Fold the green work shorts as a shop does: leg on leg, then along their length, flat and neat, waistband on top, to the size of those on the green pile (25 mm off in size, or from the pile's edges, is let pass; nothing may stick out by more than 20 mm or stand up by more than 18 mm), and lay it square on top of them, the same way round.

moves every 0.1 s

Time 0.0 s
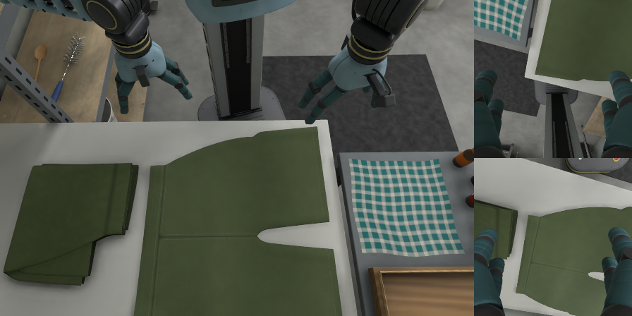C566 R458628347499600501597500525111t519434631i519566631m481566631r481434631e403582386 L549618334501600499403500475112t519566631i519434631m481434631r481566631e608576395

R503499501 L503501502
B498503494
L505501499 B494511480
B489522461
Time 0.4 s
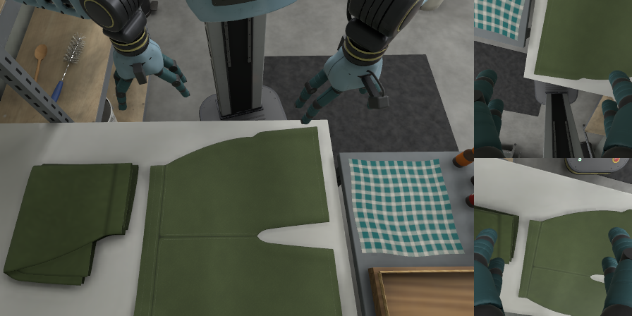C566 R456628350500600501598500522111t519434631i519566631m481566631r481434631e403582390 L547619333501600500402501478112t519566631i519434631m481434631r481566631e608576395

B485530447
R506495502 B483534440
B484533441
B487528450
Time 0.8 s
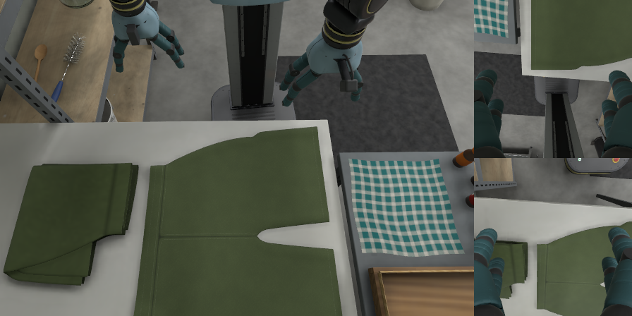C566 R453627372499600500600500505111t519434631i519566631m481566631r481434631e406581418 L540618340500600499400500495112t519566631i519434631m481434631r481566631e610576389

B491518467
B496507486
hold
hold
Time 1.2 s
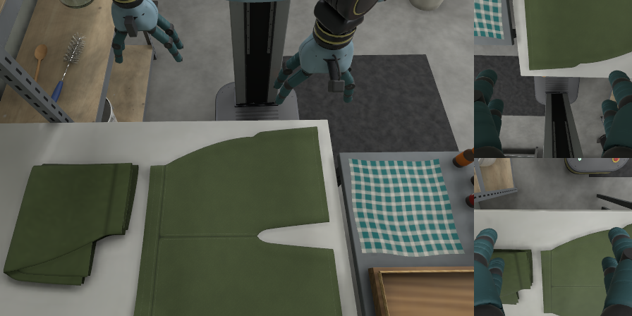C566 R452627375500600501600500501111t519434631i519566631m481566631r481434631e408582427 L537618340501600499400501499112t519566631i519434631m481434631r481566631e609576386

R503498499
hold
hold
hold
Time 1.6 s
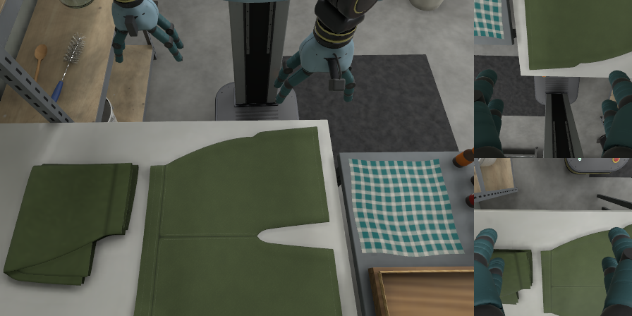C566 R452627376500600501600500501111t519434631i519566631m481566631r481434631e408582427 L538618341500600499400500499112t519566631i519434631m481434631r481566631e609576387

hold
R502500499t500501500i500499500m500499500r500501500 L502502501t500499500i500501500m500501500r500499500
R503503497500497500500t500512500i500488500m500488500r500512500 L504505503500497500500t500488500i500512500m500512500r500488500
R504505494500494500500 L505508504500494500500
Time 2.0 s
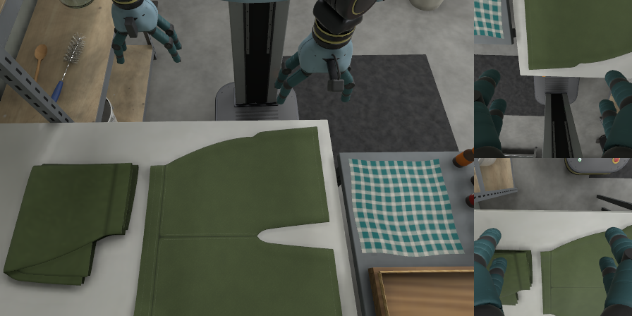C566 R452628376500600501600500502102t519441632i519559632m481559632r481440632e408582427 L538619341501600499400501497102t519559632i519440632m481440632r481560632e609576387

R504508489499492500500t500511499i500489499m500489499r500511499 L506512504500492500500t500489500i500511500m500511500r500489500
R503510487499491500500t500511499i500490499m500490499r500510499e487532510 L506515503500491500500t500489500i500511500m500511500r500489500
R502512486499489500500t500512500i500489500m500489500r500511500e488533508 L506516503500489500500t500489500i500511500m500511500r500489500
R501512485499488500500t500513500i500488500m500488500r500512500e488534507 L506517504500488500500t500489500i500511500m500511500r500489500
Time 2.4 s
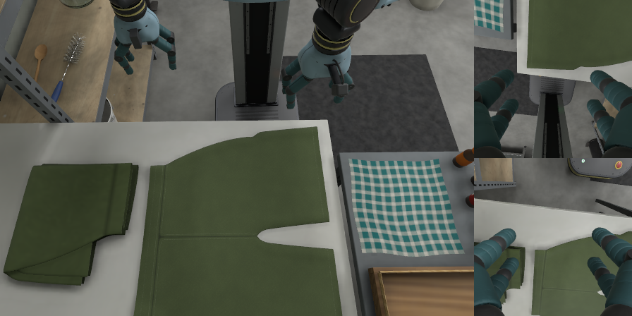C566 R452632372500600501599500514074t519456631i519547631m481547631r481453631e408583425 L539623342501600499401501486075t519545631i519453632m481453632r481547632e611577387

R502513484499487500500t500513500i500488500m500488500r500512500 L506519505500487501500t500489500i500511500m500511500r500489500
R502514483499487500500t500512500i500488500m500488500r500512500 L507520506500487500500t500489500i500511500m500511500r500489500
R502516482499486500500t500505500i500488500m500488500r500512500 L508521505500486500500t500489500i500511500m500511500r500489500
R502517481499485500500t500505500i500495500m500495500r500505500 L508522505500485500500t500495500i500510500m500510500r500490500
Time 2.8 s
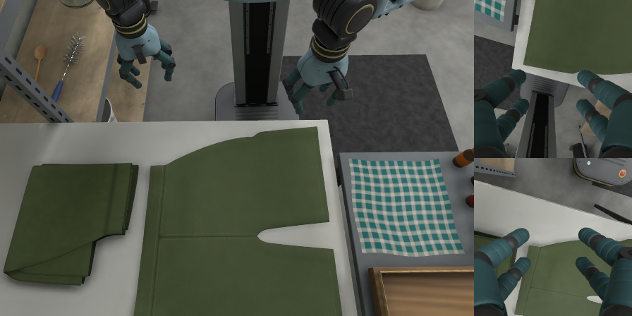C566 R452638367500600501596500529048t519468631i519533631m481533631r481467631e409585422 L540630344501600499404501471050t519531632i519466632m481466632r481534632e614579387

R502518481499484500500i500495500m500495500r500505500e491523507 L508523505500484500500t500496500i500505500m500505500r500495500
R502519480499484500500t500504499i500495499m500495499r500505499e492523505 L507524506500483500500t500497499i500503499m500503499r500497499
R502520480499483500500t500509498i500486497m500486497r500514497 L508525506500483500500t500492498i500509498m500509498r500491498
R502520479499483500500t500503500i500495499m500495499r500505499 L508526506500483500500t500499500i500502500m500502500r500498500
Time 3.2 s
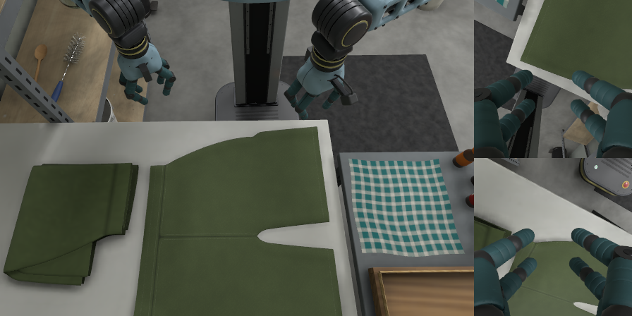C566 R451644360500600501588500547033t519475630i519524630m481524630r481476630e410586418 L541638345501600499412500453036t519526630i519473631m481473631r481527631e616581387

R502520478499482500500t500498501i500502501m500502501r500498501 L508526506500482500500t500502500
R502521478499482500500t500495501 L508527506500482500500
R502522478499481500500 L509527506500481500500t500502500i500498500m500498500r500502500
R502522478499481500500 L509527506500481500500
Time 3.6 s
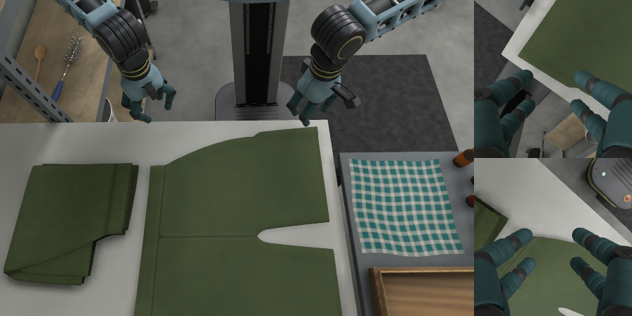C566 R451652353500600501576500565040t519471631i519528631m481528631r481472631e412587413 L543646347501600500424500435041t519529631i519471631m481471631r481529631e618583387

R502522478499481500500 L509527506500481500500
R502522478499481500500i500501500m500501500r500499500 L508527507500481500500
R502522478499481500500 L508527506499481500500e472500486
R502522478499482500500 L509527506500481500500e472499486
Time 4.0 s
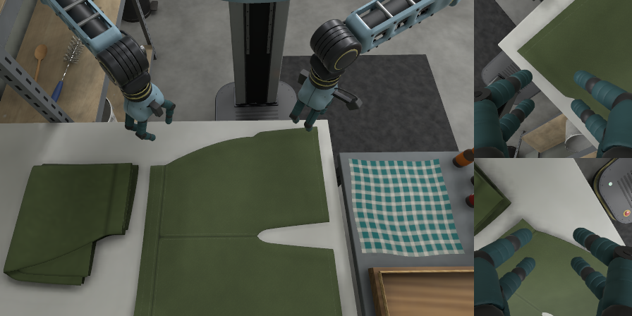C566 R450659346500600501560500580041t519471631i519529631m481529631r481471631e415588407 L545655349501600500440500420042t519529631i519471631m481471631r481529631e619585387

R502522479500482500500 L509526506500482501500
R502522479500482500500 L509526506500482501500
R502521480499482500500 L508526506500483500500
R502520480499483500500 L508525506500483500500
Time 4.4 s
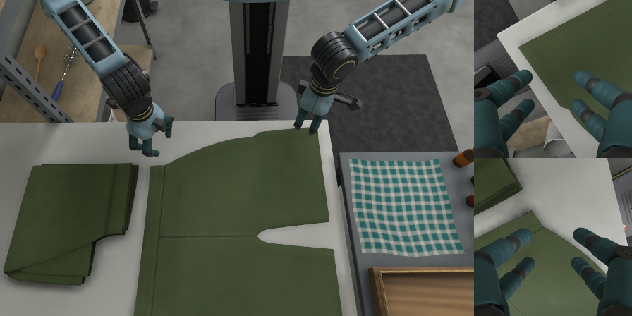C566 R450667339499600501542500591042t519471631i519529631m481529631r481471631e419590402 L547664351500600500458500409042t519529631i519471631m481471631r481529631e620587387

R502520481499484500500 L508524505500484500500
R502519482500484500500 L507523505500484500500
R503518483499485500500 L508522505500485500500
R502517484499486499500 L507522505500485500500
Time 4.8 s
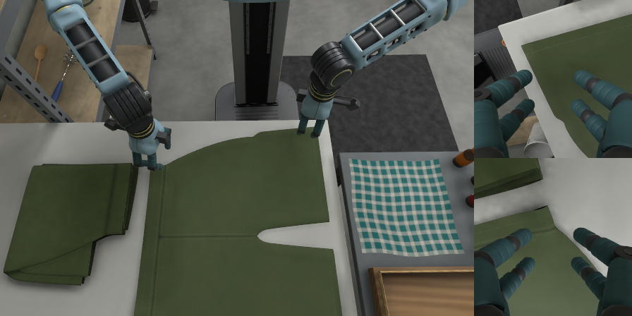C566 R449673332499600500524500597042t519471631i519529631m481529631r481471631e423593397 L548671353500600500475500403042t519529631i519471631m481471631r481529631e620589387

R502517485499487499500 L507520504500486500500
R502516486500487500500 L507519504499487500500
R502515488500488500500 L506517504500488500500
R503513489500489500500 L507517504500489500500
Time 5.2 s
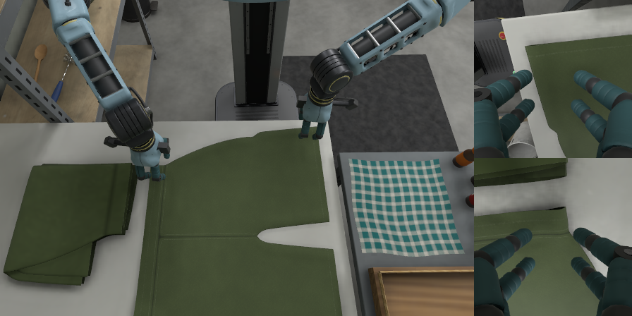C566 R449678327500600501510499600042t519471631i519529631m481529631r481471631e426596393 L550677354500600500490500400042t519529631i519471631m481471631r481529631e621592386

R503512490499490500500 L506515503500490500500
R503510491499491500500 L505513502500492500500
R502507494 L505509501500494500500
R502504498500497500500
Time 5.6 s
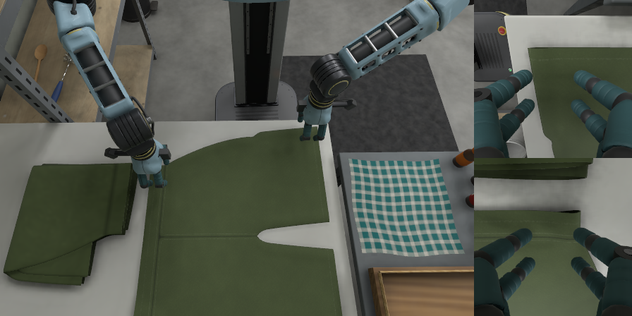C566 R449681324500600500501500600042t519471631i519529631m481529631r481471631e428598391 L550681355500600500499500400042t519529631i519471631m481471631r481529631e621593386

hold
hold
L503501500
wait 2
R503500501
R504500502 L505502500
hold
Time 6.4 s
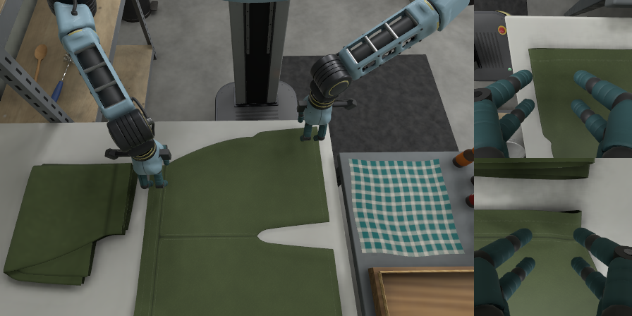C566 R449681324500600500500500600042t519471631i519529631m481529631r481471631e429598391 L551681355500600500500500400042t519529631i519471631m481471631r481529631e621593386

R504500502
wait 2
L504502500
R502502503 L504503501
R502504504 L504505502
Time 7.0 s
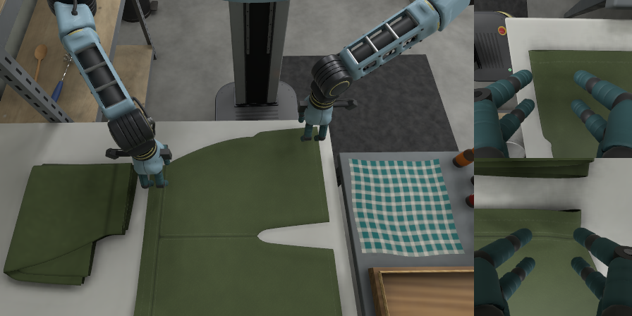C566 R449682324500600500500500600042t519471631i519529631m481529631r481471631e429598391 L551682355500600500500500400042t519529631i519471631m481471631r481529631e621594386

R502505505 L503506503499500499500
R501506506 L503507504
R501506506 L503507504
R501506505 L503508504
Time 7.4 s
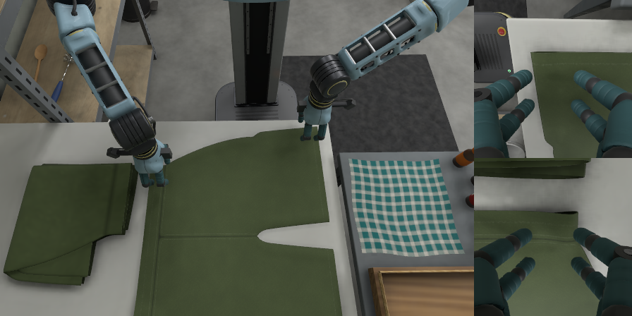C566 R449683326500600500500500600042t519471631i519529631m481529631r481471631e428599391 L551683357501600500500500400042t519529631i519471631m481471631r481529631e621594386

R502506505 L503508503
R502507504 L503508502
R502507504 L503508501
R502507503 L503508501
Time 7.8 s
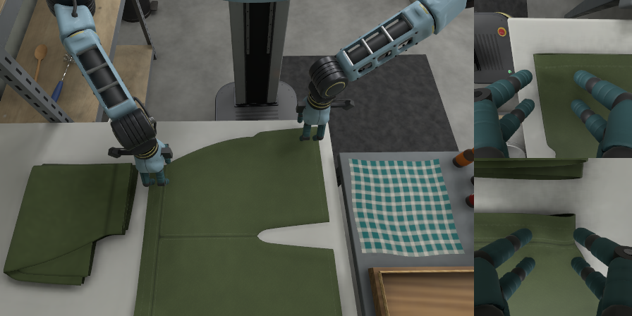C566 R449685327500600500500500600042t519471631i519529631m481529631r481471631e427600391 L551686358501600500500500400042t519529631i519471631m481471631r481529631e620595385

R502507503 L503508501
R502508503 L503509501
R502508503e492507506 L503509500
R503507502 L503508500e472500486
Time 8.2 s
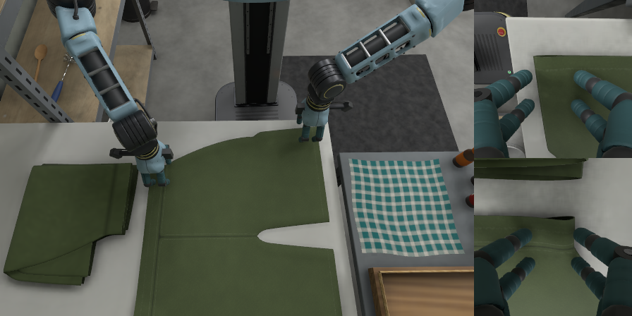C566 R448688328500600500500500600042t519471631i519529631m481529631r481471631e427600391 L551688358501600500500500400042t519529631i519471631m481471631r481529631e620596385

R503506502 L503507499e471498486
R503504501 L504505500
hold
L503502500
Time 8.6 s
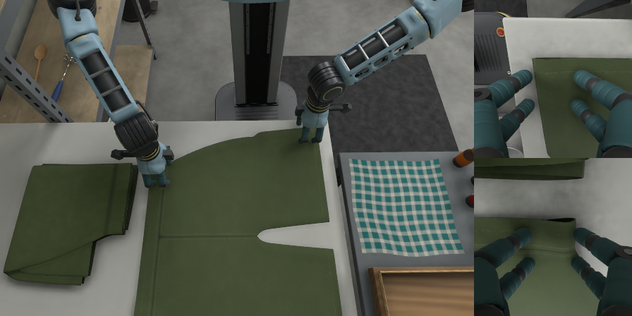C566 R449690328500600500500500600042t519471631i519529631m481529631r481471631e428600391 L551690358501600500500500400042t519529631i519471631m481471631r481529631e619596385

hold
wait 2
R503502502 L503502499
L503503499
R502503502 L503504500
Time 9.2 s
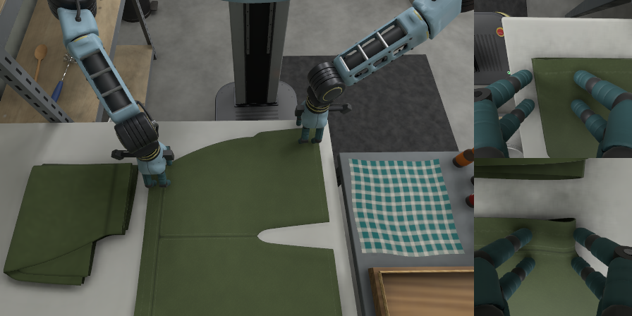C566 R449690328500600500500500600042t519471631i519529631m481529631r481471631e428600391 L551690358501600500500500400042t519529631i519471631m481471631r481529631e619596384

R502503501 L503504500
R502503501 L503504500
R503503501
R503503502 L503504499
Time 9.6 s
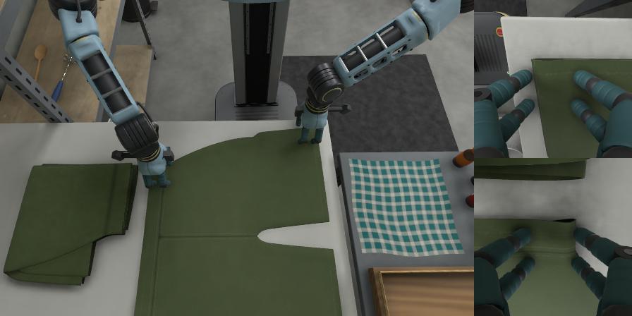C566 R449691328500600500500500600042t519471631i519529631m481529631r481471631e428601391 L551691358501600500500500400042t519529631i519471631m481471631r481529631e619597384

R503504502
hold
R503504501
R503503501
Lt500500501
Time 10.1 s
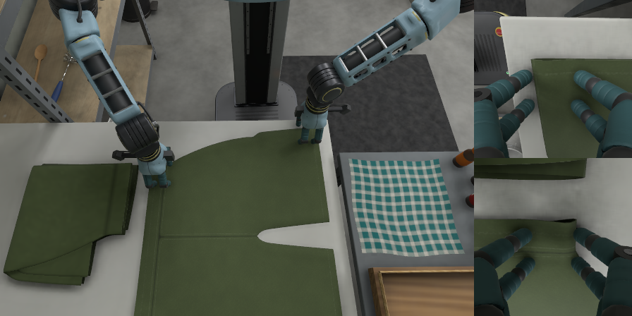C566 R449691328500600499500501600042t519471631i519529631m481529631r481471631e428601391 L551691358500600499500499400042t519529631i519471631m481471631r481529631e618597384

Rt500500501
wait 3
Lr500500501
hold
hold
Rt500505500i500495500m500495500r500505500 Lt500494500i500505500m500505500r500495500
hold
Rt500506500i500495500m500495500r500505500 Lt500494500i500505500m500505500r500494500
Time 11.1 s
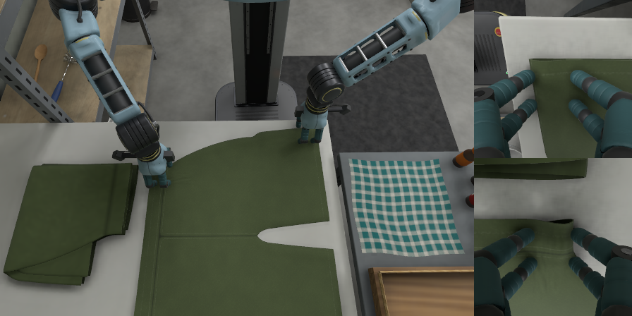C566 R449691327500600499500501600035t519474631i519525631m481525631r481474631e428601391 L551691358500600499500499400034t519525632i519474631m481474631r481526631e618597384

R502502502t500506500i500495500m500495500r500505500 Lt500494500i500505500m500505500r500495500
Rt500506500i500495500m500495500r500505500 Lt500494500i500505500m500505500r500495500
R502503502t500506500i500494500m500495500r500505500 Lt500494500i500505500m500505500r500495500
Rt500506500i500494500m500494500r500505500 Lt500494499i500505500m500505500r500495500
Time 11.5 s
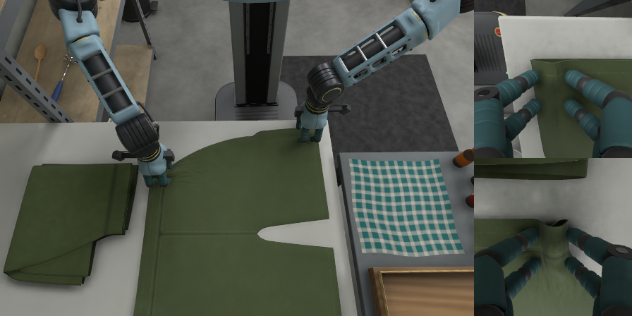C566 R449691327500600499500501600024t519480631i519520631m481521631r481479631e428601391 L551691358501600499500499400023t518519632i519480631m481480631r481521631e618597384

Rt500506500i500494500m500494500r500505500 Lt500494499i500505500m500505500r500495500
Rt500506500i500494500m500494500r500505500 Lt500494500i500505500m500505500r500495500
Rt500506500i500494500m500494500r500505500 L504503501t500495500i500505500m500505500r500495500
Rt500506500i500494500m500494500r500505500 Lt500495500i500505500m500505500r500495500
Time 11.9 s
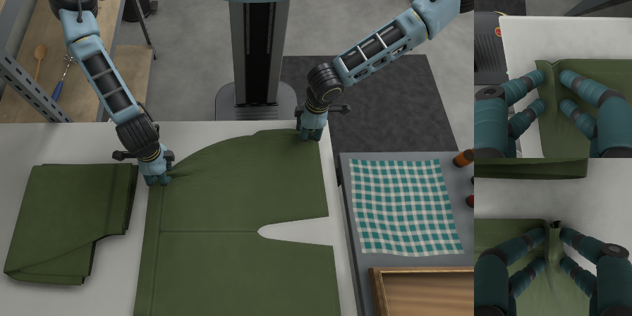C566 R449691327500600499500501600011t518486631i519514632m481515632r481485631e428601391 L551691358500600499500499400012t518514631i519485631m481485631r481516631e618597384

Rt500506500i500494500m500494500r500505500 Lt500494500i500505500m500505500r500495500
R502502502t500506500i500494500m500494500r500505500 Lt500494500i500505500m500505500r500495500
R502503502t500506500i500493499m500493499r500505500 Lt500494500i500505500m500506500r500495500
Rt500500499i500492499m500493499r500505500 Lt500494500i500506500m500506500r500495500
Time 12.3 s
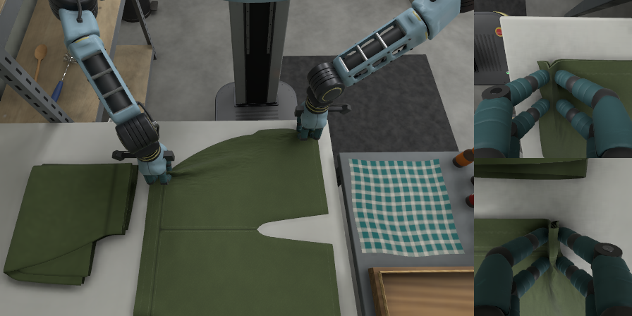C566 R449691327500600499500501600005t518490632i519511633m481510632r481489632e428601391 L551691358500600499500499400003t518508632i519489632m481489632r481511631e619597384

Ri500496499m500492499r500506500 Li500506500m500507500r500495500
R502503502r500507499 Lt500499499i500507499m500507499r500494500
Rt500507498i500488495m500490496r500510496 Li500503498m500509498r500493499
Rt500518492i500472484m500474484r500526485 L504504499t500495498i500506497m500506497r500496498
Rt500527484i500460470m500462470r500539471 Lt500484492i500521489m500522488r500480489
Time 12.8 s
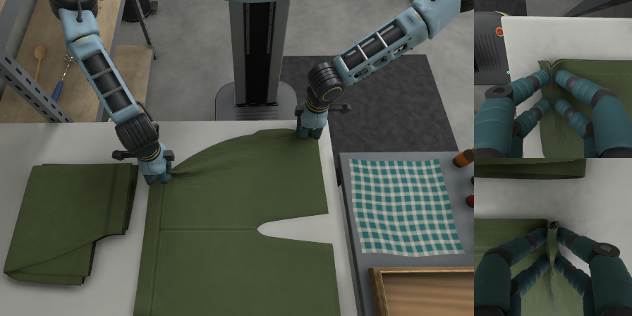C566 R449691328500600500500500600003t518489631i519509632m481508632r481490632e428601391 L551691358500600499500499400002t518509632i519491632m481491633r481510632e619597384

Rt500530481i500457464m500459465r500542466 Lt501474485i500535477m500536475r500466477
L503503500t501468479i500543465m500543464r500458466
Rt500529482
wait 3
Lt500469479
hold
hold
L504504500
hold
hold
L503503500
R502503501
hold
L504504500
hold
L504503500
hold
hold
L503504500
hold
hold
L504503500
hold
hold
R502500502 L503501500
R502498502 L503499500
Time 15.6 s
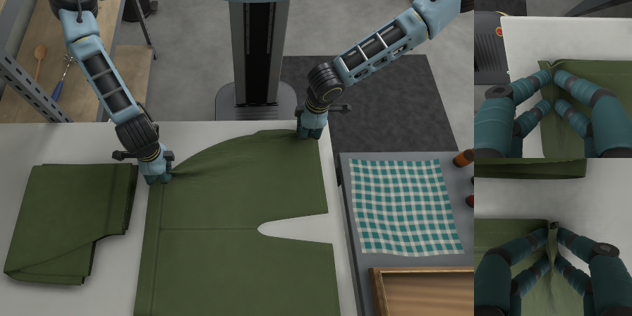C566 R449691328500600500500500600002t518490631i519508632m481507632r481490632e428601391 L551691358500600499500499400000t518507632i519491632m481492632r481509632e619597384

R502495501 L503496500
R502492501 L504493500
R502489501 L504491500
R502489502 L504490500
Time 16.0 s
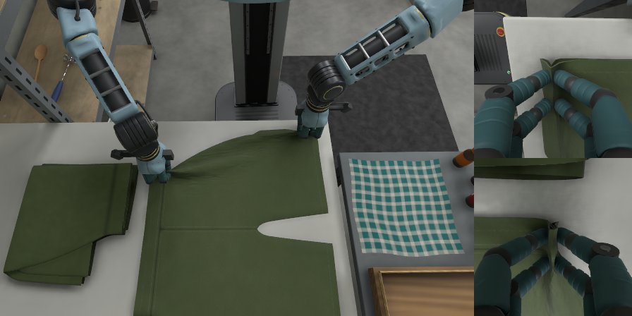C566 R449689328500600500500500600002t518490631i519508632m481507632r481490632e428600391 L551688358501600499500499400000t518507632i519491632m481492632r481509632e619596385

R502489501 L503490500
R502490501 L503491500
R502491501 L503492499
R503492501 L504494499
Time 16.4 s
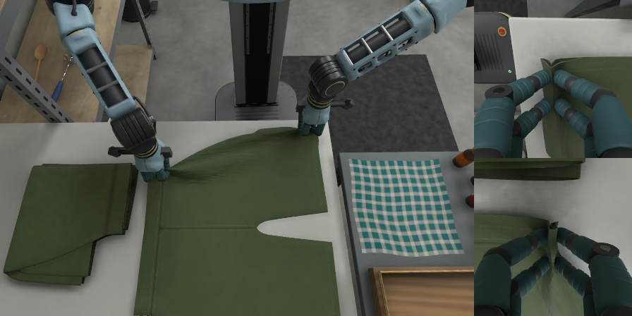C566 R448685328500600500500500600002t518490631i519508632m481507632r481490632e427599392 L551685358501600500500500400000t518507632i519491632m481492632r481509632e620594386

R503495501 L504496499
hold
hold
hold
R502499503 L503499501
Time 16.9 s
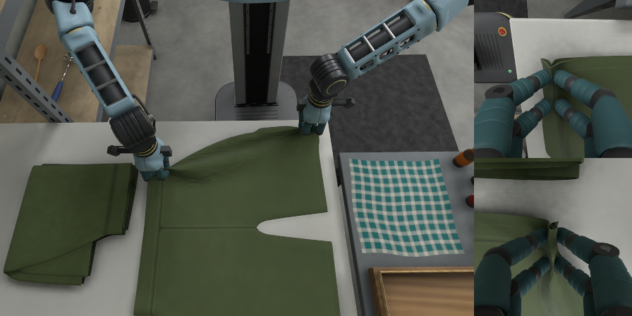C566 R449684327500600500500500600002t518490631i519508632m481507632r481490632e427598392 L551684357501600500500500400000t518507632i519491632m481492632r481509632e621593386

R502498504 L503497503
R502496506 L503495504
R502496507 L503495504501501500500
R502496508 L503494504
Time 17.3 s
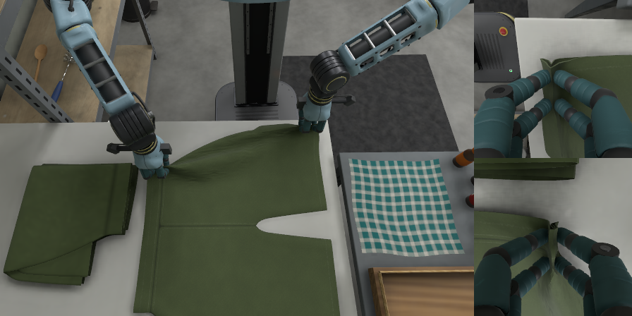C566 R449683329500600500500500600002t518490631i519508632m481507632r481490632e426597393 L551682359500600500500500400000t518507632i519491632m481492632r481509632e621593386

R502496508 L504493504
R502495509 L504492505
R502494509 L504491505
R502494510 L503491506
